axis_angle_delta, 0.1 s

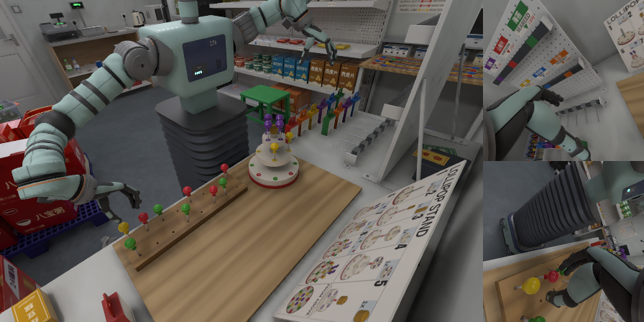R 324 -491 132, 28 6 -96, -38 92 -5, 40, tips 13 13 104, 18 66 106, 4 66 105. L 420 200 357, 0 0 -100, -87 -50 0, 81, tips 13 10 103, 18 -89 104, 3 -90 105. Base. Camera 838 -525 577, -60 52 -61, 69 72 -7

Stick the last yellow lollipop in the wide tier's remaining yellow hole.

right position: -0.7 -2.5 -1.5; rotation: -0.51 0.18 0.84 1.8; thumb: -0.1 -0.1 0.0; middle: 0.0 0.0 0.0
left position: 0.0 0.0 0.0
base: 0.0 0.0 0.0
